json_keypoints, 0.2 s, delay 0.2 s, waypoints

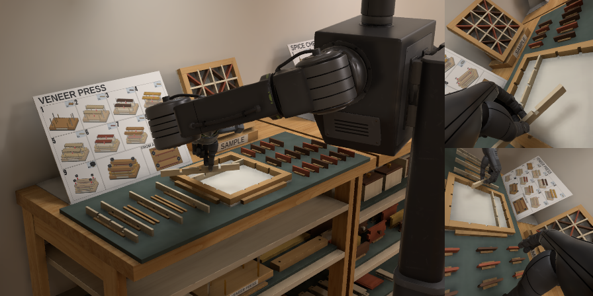R 379 -413 163, 0 0 -100, 87 50 0, 81, tips 13 -11 103, 20 89 104, 5 90 105, -9 33 56, -18 32 50. L 490 -74 85, -2 1 -100, -62 78 2, 2, tips 12 -33 105, 18 -48 104, 4 -47 104, -8 -34 56, -18 -33 50. Base. Camera -320 1216 705, 48 -80 -35, -86 -51 0
{"right": {"points": [378.6, -413.4, 283.0, 335.3, -438.3, 162.9, 422.5, -388.2, 163.2], "thumb": [12.7, -10.6, 103.2], "index": [19.7, 89.0, 104.3], "middle": [5.5, 89.6, 105.3], "ring": [-8.5, 33.4, 55.6], "little": [-17.9, 32.4, 50.1]}, "left": {"points": [493.0, -75.5, 204.5, 483.4, -65.5, 84.8, 497.1, -82.7, 84.3], "thumb": [12.2, -32.8, 104.6], "index": [17.5, -47.5, 104.5], "middle": [3.8, -47.3, 104.0], "ring": [-8.3, -34.2, 55.6], "little": [-18.1, -33.2, 49.7]}, "base": [0.0, 0.0, 0.000]}

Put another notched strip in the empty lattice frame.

{"right": {"points": [378.7, -413.2, 283.2, 335.5, -438.0, 163.0, 422.7, -387.9, 163.4], "thumb": [12.5, -10.3, 103.3], "index": [19.2, 89.0, 104.3], "ring": [-8.6, 33.6, 56.1], "little": [-17.4, 32.4, 50.2]}, "left": {"points": [479.7, -149.0, 203.7, 467.6, -143.0, 84.0, 484.5, -153.7, 83.5], "thumb": [12.4, -41.0, 101.8], "index": [17.3, -43.4, 102.9], "middle": [3.3, -43.6, 102.4], "ring": [-8.3, -33.3, 55.5], "little": [-18.0, -33.2, 49.6]}, "base": [0.9, 0.6, 0.000]}
